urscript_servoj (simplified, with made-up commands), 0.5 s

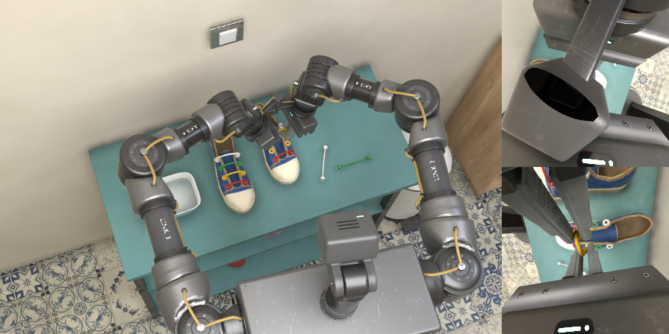R joints 92 12 -104 72 -67 16 48, 591 -73 941, -7 24 -97, 97 25 -1, 10. L joints 92 12 -101 86 -50 4 89, 581 -35 980, 12 -48 -87, -97 -24 0, 10. Torso joints 776. Base. Camera -175 261 2674, 37 -11 -92, -23 -97 3
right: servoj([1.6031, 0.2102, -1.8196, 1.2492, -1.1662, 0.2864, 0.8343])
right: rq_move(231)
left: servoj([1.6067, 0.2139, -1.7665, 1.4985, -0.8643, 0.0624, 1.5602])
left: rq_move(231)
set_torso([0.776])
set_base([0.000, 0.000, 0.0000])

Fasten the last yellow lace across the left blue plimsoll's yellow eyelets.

right: servoj([1.5367, 0.3278, -1.7767, 1.3508, -1.0442, 0.2183, 0.7938])
right: rq_move(254)
left: servoj([1.5454, 0.2378, -1.7952, 1.5463, -0.8095, -0.0603, 1.5163])
left: rq_move(255)
set_base([0.000, 0.000, -0.0002])
